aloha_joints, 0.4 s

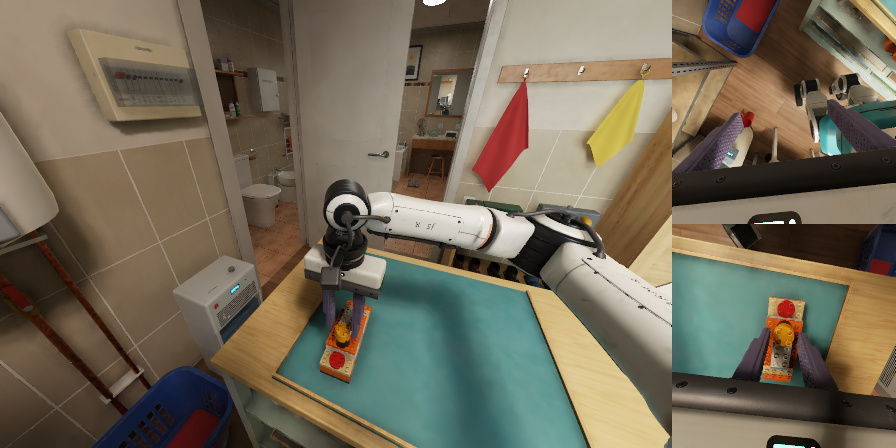R joints 86 37 -78 108 -90 101 -68, 428 -142 110, 0 0 -100, 67 74 0, 41. L joints 12 122 34 125 -36 103 -132, 232 292 324, 0 0 -100, 0 -100 0, 128. Torso joints 361. Base. Head -20 29. Camera 156 -31 498, 83 -29 -48, -34 -94 0
[0.207, 2.122, 0.594, 2.174, -0.634, 1.806, -2.300, 1.00, 1.507, 0.649, -1.354, 1.880, -1.568, 1.756, -1.180, 0.32, 0.361, 0.000, 0.000, 0.000, -0.342, 0.499]

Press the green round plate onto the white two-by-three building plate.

[0.208, 2.116, 0.590, 2.183, -0.639, 1.801, -2.297, 1.00, 1.556, 0.646, -1.361, 1.869, -1.525, 1.767, -1.180, 0.32, 0.364, 0.000, 0.000, 0.000, -0.340, 0.499]
